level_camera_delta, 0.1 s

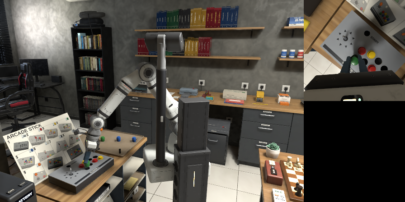R -360 627 1075, -31 95 -10, -33 -1 94, 22. Base. Camera 1533, 0 27 96, 100 0 0

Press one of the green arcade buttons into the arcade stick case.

R500507501499500500478 B500500500
